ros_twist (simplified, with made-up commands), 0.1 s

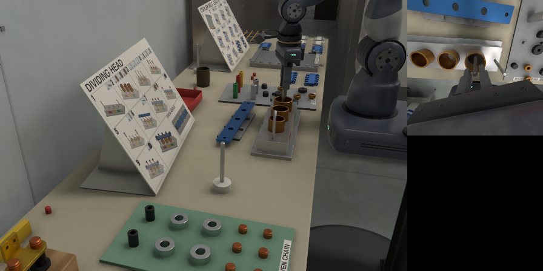R 320 69 131, 0 0 -100, 34 -94 0, 19. Base. Camera 229 1251 551, 25 -85 -46, -96 -28 -1

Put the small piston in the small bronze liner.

twist: {linear: {x: 0.041, y: -0.039, z: 0.154}, angular: {x: 0.00, y: -0.01, z: -0.17}}
gripper: {position: 0.019}
cmd_vel: {linear: {x: 0.000, y: 0.000}, angular: {z: 0.00}}
